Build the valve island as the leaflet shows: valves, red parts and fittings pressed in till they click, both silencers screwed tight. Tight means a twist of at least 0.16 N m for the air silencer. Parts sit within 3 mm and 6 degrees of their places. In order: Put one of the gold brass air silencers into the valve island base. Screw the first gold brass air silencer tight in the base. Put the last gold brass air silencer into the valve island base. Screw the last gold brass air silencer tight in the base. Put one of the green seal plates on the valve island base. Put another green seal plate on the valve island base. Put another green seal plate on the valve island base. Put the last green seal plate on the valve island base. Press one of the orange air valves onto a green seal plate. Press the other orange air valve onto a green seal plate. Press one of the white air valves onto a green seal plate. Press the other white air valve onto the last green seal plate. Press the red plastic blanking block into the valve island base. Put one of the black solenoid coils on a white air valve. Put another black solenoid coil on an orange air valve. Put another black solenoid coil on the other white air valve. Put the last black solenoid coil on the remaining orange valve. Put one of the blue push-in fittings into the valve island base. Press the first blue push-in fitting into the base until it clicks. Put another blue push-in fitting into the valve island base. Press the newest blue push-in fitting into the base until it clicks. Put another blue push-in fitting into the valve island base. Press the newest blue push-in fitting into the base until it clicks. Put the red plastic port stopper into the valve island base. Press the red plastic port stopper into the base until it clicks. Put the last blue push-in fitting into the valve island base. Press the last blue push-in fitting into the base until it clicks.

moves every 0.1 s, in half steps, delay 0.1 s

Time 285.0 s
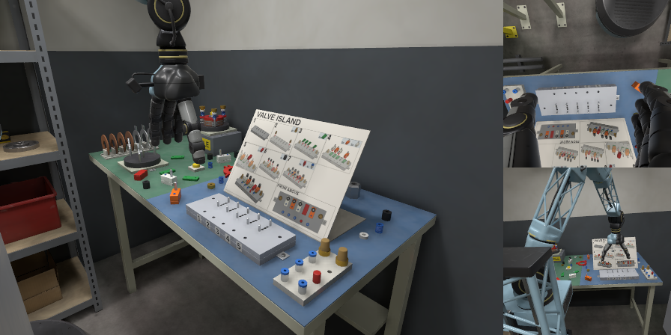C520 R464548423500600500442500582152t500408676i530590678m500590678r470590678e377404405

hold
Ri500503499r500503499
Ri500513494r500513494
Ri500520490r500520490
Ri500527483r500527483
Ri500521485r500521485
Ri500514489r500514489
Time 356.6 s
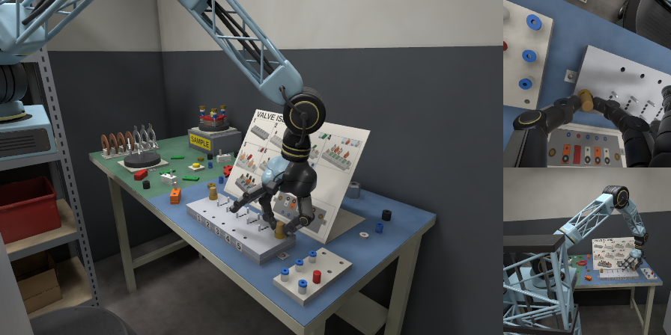C520 R522594412489599510425485564013t500479675i530613666m500515677r470612668e444447414

R496500501500606502500i500492505r500498501
R496500501500614500500i500492505
R494500503500616500500i500492505e493474539
R494500503500614500500i500492504r500497502
R495500505500612502500i500494503r500495503
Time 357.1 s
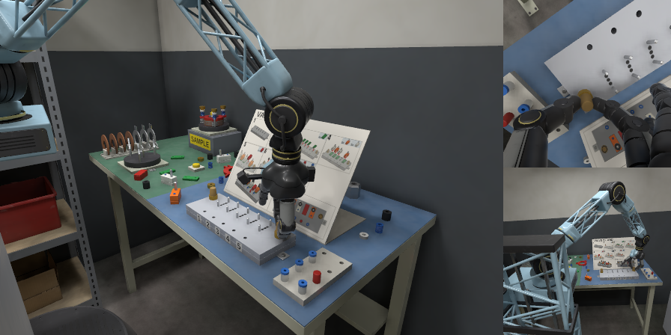C520 R522594411502599515510485598013t500479675i530601674m500515677r470608670e443441422

R495500505500610500500
R497500506500608500500i500497501r500498501
R497500506500606500500r500498501e504490576
R497500508502602500500
R497500508500598500500
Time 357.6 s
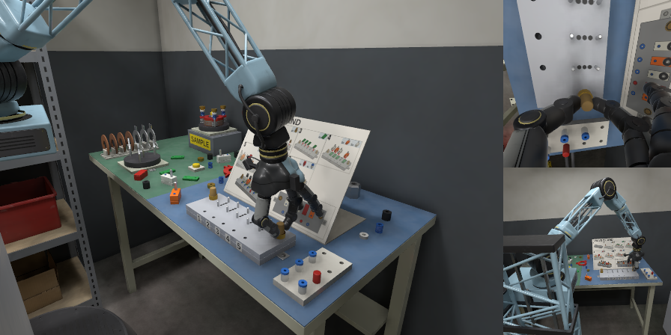C520 R522594411514599507587485547013t500479675i530595676m500516677r470602673e443438438

R499500508500594500500m500457474r500498501
R499500508500590502500e509520598
R501500508500588500500e509526602
R501500510500588500500
R501500508498586500500
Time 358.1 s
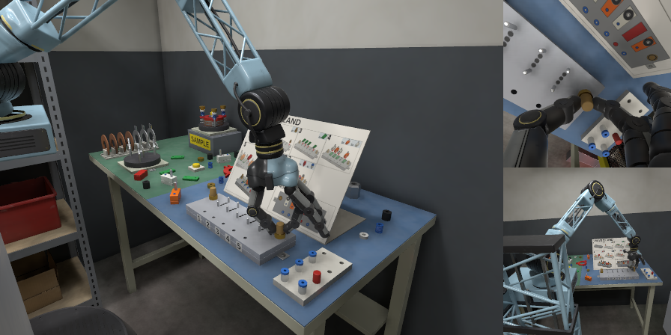C520 R521594411515599495593485468013t500480675i530595676m500516677r470601674e445443461

R503500508498584500500
R503500508498584500500
R505500507500584500500
R505500507500582500500e509558569
R505500505500582500500e510562563
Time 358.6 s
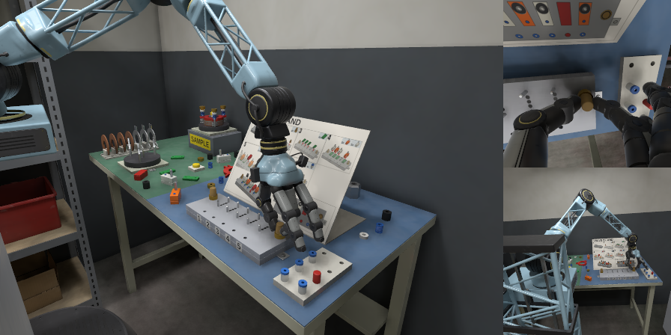C520 R521594411507599487545485412013t500480675i530595676m500516677r470601674e447455480

R505500505498582500500
R507500505498584500500
R504500503500586500500
R506500503500586500500
R506500501500586500500e514550512
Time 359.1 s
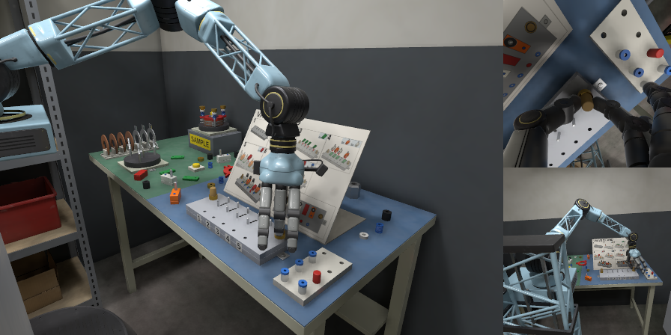C520 R521594411497599485480484403013t500480675i530595676m500516677r470601674e450467489

R504500501500588500500
R504500501500590500500
R504500499500590500500e515538492
R504500499500586500500
R502500500500580500500
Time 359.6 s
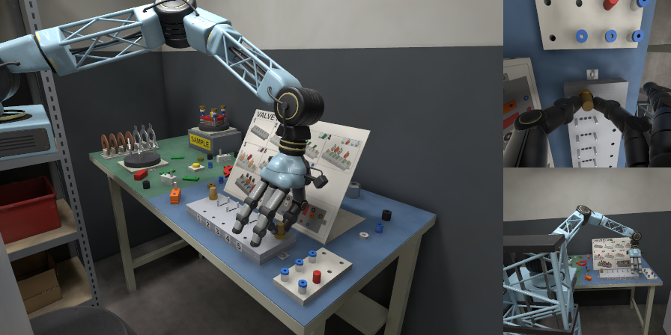C520 R521594412486599493413484453013t500480675i530595676m500516677r470601674e454480489

R502500500500566500500e509520491
R502500500500538500500
hold
hold
R500500500500500500500t500528487m500458475r500499500
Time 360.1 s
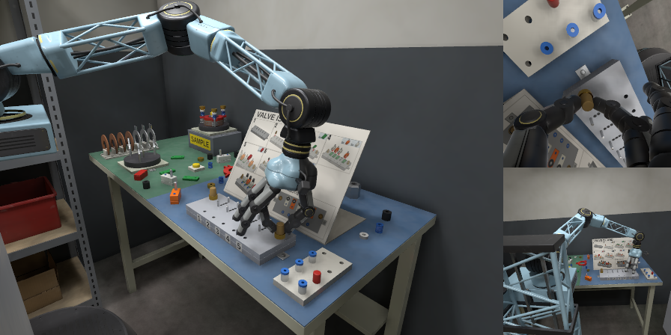C520 R521594412485599498402485490013t500480675i530595676m500516677r470601674e455482487

R500498500t500514495m500478491
R500496500t500499500m500499500r500501500
R500494500500494500500m500501500
R500490500500484500500
R498486500500464500500t500500499m500500499r500499500
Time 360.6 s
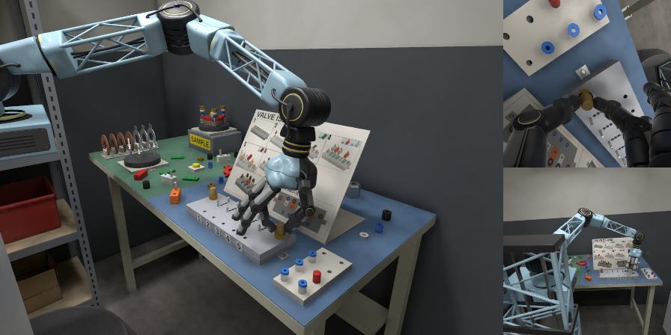C520 R521593412485599497402485485018t500478675i530595676m500518678r470601674e455481488

R498482502500444500500t500499499m500500499
R498480502500426500500t500496500m500503500e486470514
R500480502500416500500m500503500e482466516
R500482502500412500500t500498500i500507497m500504500r500506497e481460512
R498488500500412500500t500499500i500516491m500503500r500515491e481456507
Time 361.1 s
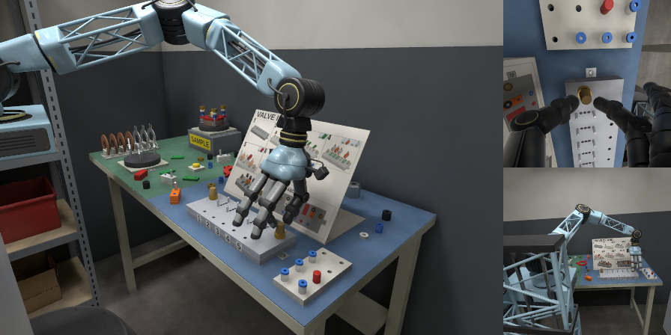C520 R521589412489599489432485428023t500475675i530596676m500521678r470602674e451473490

R498490500500414500500t500500501i500517491r500515490e480452503
R498494502500414500500i500516490m500502501r500515489e481452496
R498494502500414498500t500500501i500514490r500509493
R498498500500416498500i500511491m500501500r500508493
R498498498500416498500
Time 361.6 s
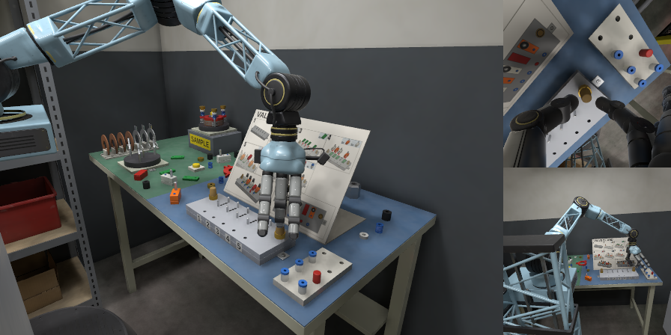C520 R521587412499599485495485401026t500474676i530619662m500524678r470621660e448462489

R498500498500416500500r500503497
R498498500500418500500i500502498r500505496
R500498500500418500500e487450447
R498498500500418500500r500503497
R500500500500418498500
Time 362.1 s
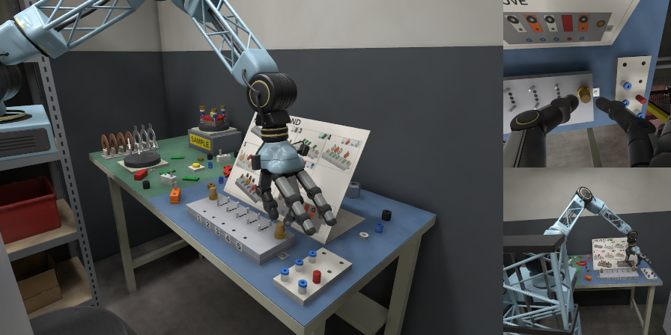C520 R521587412510599489569485430027t500474676i530624657m500524678r470625657e443446474

R498498498502416498500
R498498498502416500500
R499498496500414500500
R500500498500414500500e493478418
R500500498502412500500
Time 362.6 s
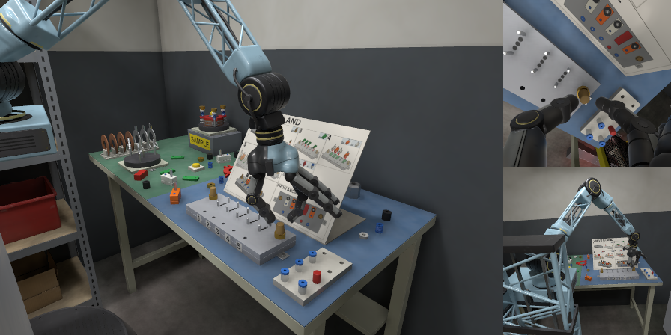C520 R521587412516599499599484498027t500474676i530625657m500524678r470625657e441436453

R500498498502410500500
R500500498502408500500
R500500498502406500500e498502426
R502500498502402500500
R502500498502398500500
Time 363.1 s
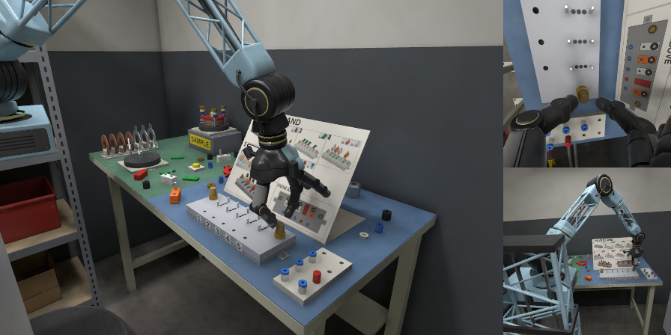C520 R521587412511599511566485573027t500474676i530625657m500524678r470625657e440435433

R502500498502394502500
R502500500500390502500
R502504500500386500500e511526458
R500508500502386500500
R500516500502386500500
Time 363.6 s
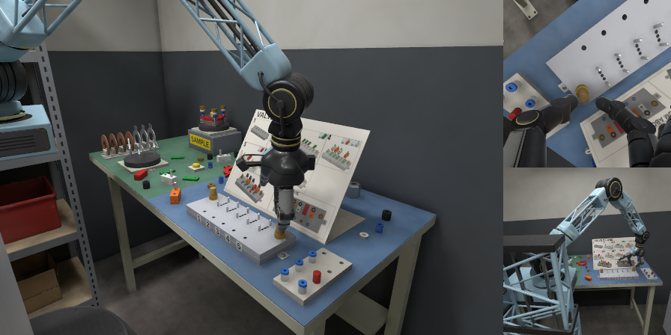C520 R521588412496599515474485595027t500474676i530625657m500524678r470625657e442441420

R502520502500386500500
R502522502500394500500
R502522502500414500500
R500518500500442500500
R500508502500472500500
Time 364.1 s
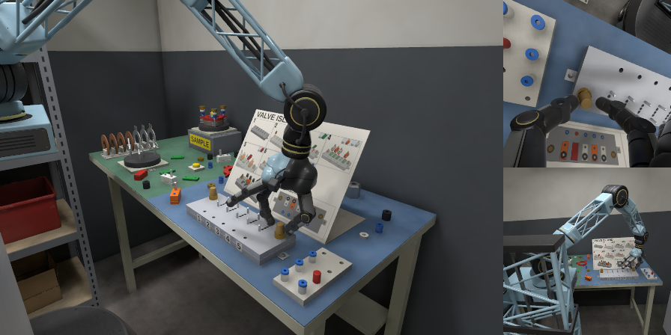C520 R522593412486599507411484544027t500474676i530625657m500524678r470625657e445448414

R498502502500492500500
hold
hold
hold
hold
R500500502
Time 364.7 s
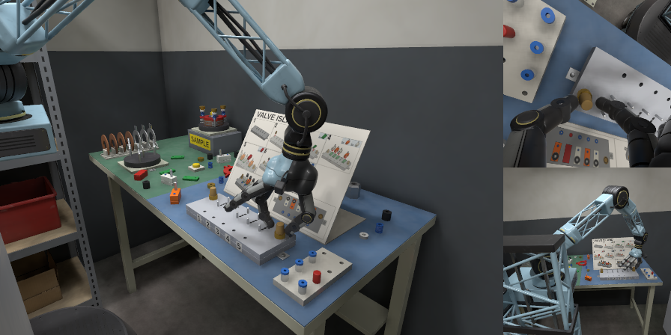C520 R522594412486599506410484540027t500474676i530625657m500524678r470625657e445448414

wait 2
R498500500
hold
Rt500502500m500499500
R500500500t500505500m500496500
R500502500t500506500
Rt500501500m500495500
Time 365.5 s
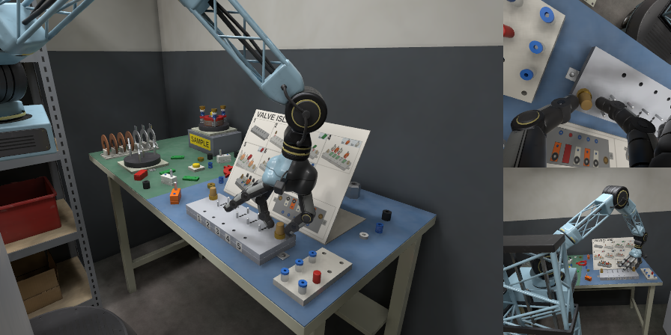C520 R522594412486599506410485540023t500476676i530625657m500522678r470625657e445448414

R498504500m500495500
Rm500495500
Rm500495500
R500502500500502500500t500504499m500496499
R500502500500508500500t500516494i500496504m500479490r500495504
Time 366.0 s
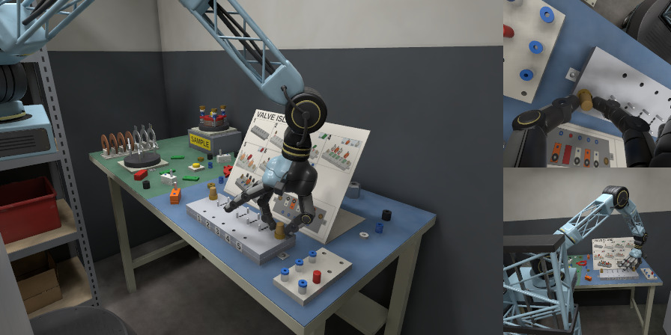C520 R522594412486599506410485541017t500476676i530625657m500516678r470625657e445448414

R500502500500520500500t500527488i500493506m500464479r500493506
R498500500500534500500t500532484i500493506m500457472r500493506
R498500500500554500500i500492506m500457473r500492506
R498500500500574502500i500492506r500492506
R496500501500592502500i500492506r500492506
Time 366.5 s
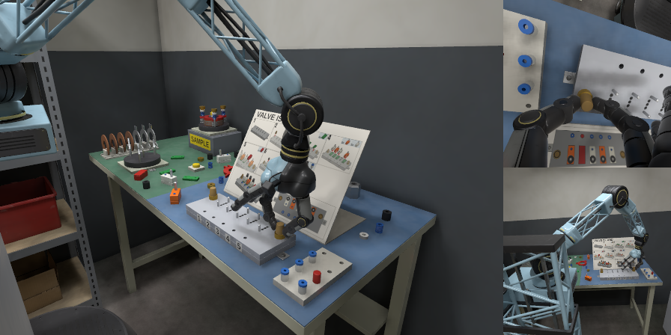C520 R522594412490599511432485572013t500479675i530614665m500515677r470614665e445447415

R496500501500606502500i500492505r500492505
R494500501500612500500i500492505r500492505
R494500503500614500500i500492505r500492505
R494500503500614502500i500492505r500492505e494476545
R493500505502614502500
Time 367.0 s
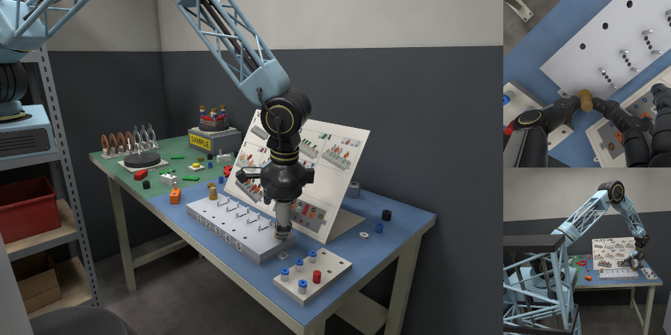C520 R522595411504599515522485596013t500479675i530602673m500515677r470602673e443442422

R493500505502612500500
R493500507500610500500e499484571
R495500507500606502500e505492582
R495500509500602502500
R495500509500598500500
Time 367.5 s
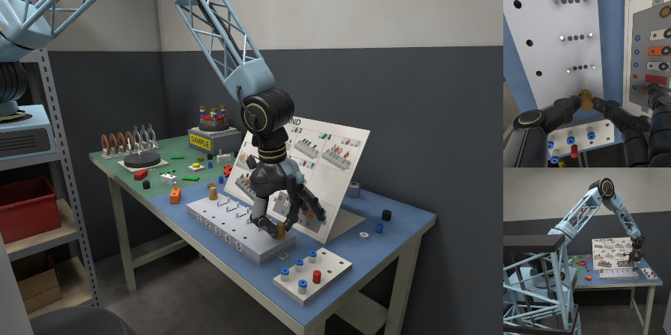C520 R522595411514599506592485536013t500479675i530599675m500515677r470599675e443439439

R497500510500596500500
R497500510500592500500
R499500510500588500500e509526600
R499500510500586500500
R501500510500584500500
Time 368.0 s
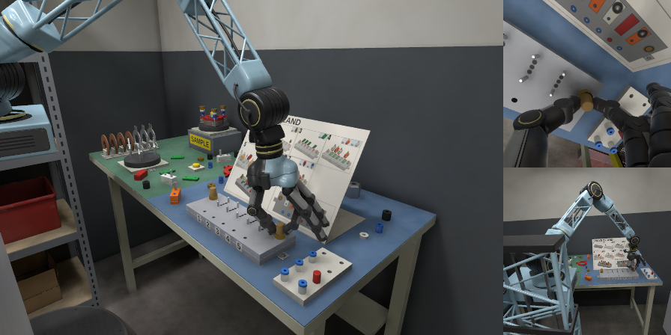C520 R521595411514599493589484457013t500479675i530599675m500515677r470599675e445444462

R501500510500584500500
R501500510500584500500
R503500510500584502500e509560582
R503500508500584502500
R505500507498584500500
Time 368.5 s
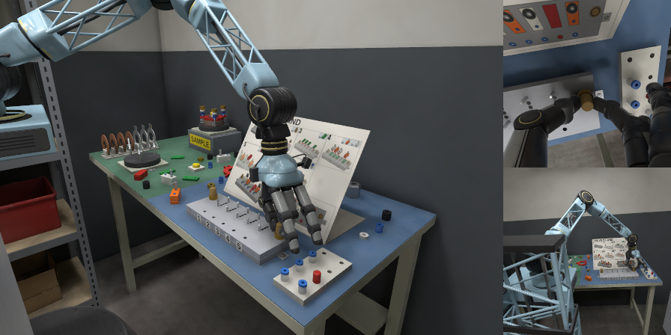C520 R521595411506599487542485410013t500480675i530599675m500515677r470599675e447453478

R505500505498584500500
R505500505500582500500
R505500505500576500500e512550527
R504498503500566500500
R504498503500554500500
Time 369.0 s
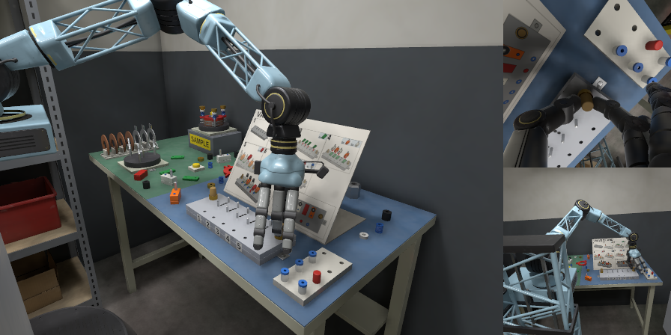C520 R521595412495599485468484407013t500480675i530599675m500516677r470599675e450470490

R502500504500544500500
R502498504500530500500
hold
hold
R502500502t500526488m500460477
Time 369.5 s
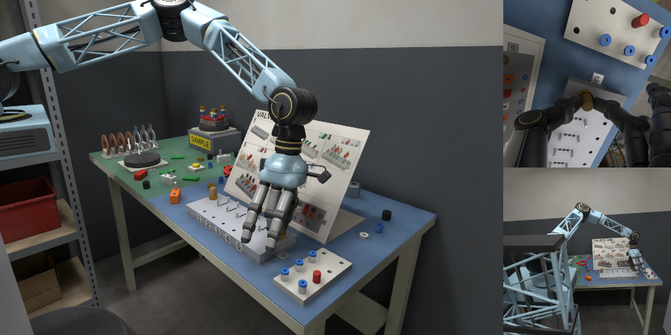C520 R521595412492599487449484416013t500480675i530599675m500516677r470599675e451473490

Rt500512496m500480492
Rt500499500m500499500
Rm500501500
R502500502
R500494502t500499499m500499499
R501474504t500498500m500500499e493492509
R501452510500496500500t500494500i500505497m500504499r500505497
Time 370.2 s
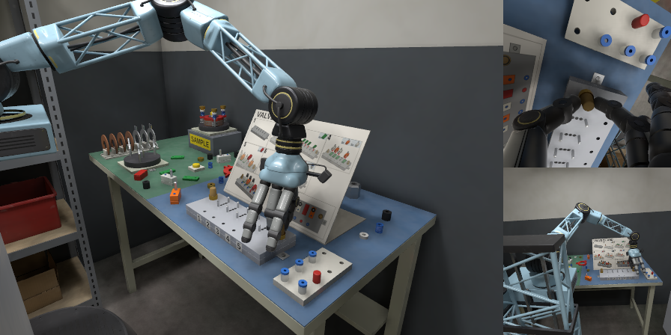C520 R521594412492599487448484416019t500478675i530599675m500519678r470599675e451472491

R504426532502486500500t500490501i500514491m500511500r500514491
R509410555504472501500t500488501i500519487m500513500r500519487
R512406579506460503500t500492500i500515489m500509500r500516489
R514410595507454505500t500496500i500512491m500504500r500512491e454440532
R513414603507450505500i500508494r500507494
